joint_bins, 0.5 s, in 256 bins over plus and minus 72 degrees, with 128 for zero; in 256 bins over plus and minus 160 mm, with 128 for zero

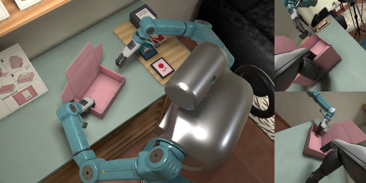R joints 42 49 -35 114 73 -73 -21, 455 -191 949, 5 0 -100, 43 90 2, 96, tips 15 -12 123, 21 104 125, 4 106 126. L joints 56 29 -54 78 83 -72 -57, 505 115 856, 0 0 -100, 0 100 0, 4, tips 15 -38 123, 21 -57 124, 3 -57 122. Torso joints 320. Base. Camera 66 464 2191, 19 -38 -90, -87 -50 3

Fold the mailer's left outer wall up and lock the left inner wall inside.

128 128 128 128 128 128 128 255 128 128 128 128 128 128 128 128 128 130 126 125 126 124 127 131 0 128 128 128 128 128 128 128 128 128 128 128 128 128
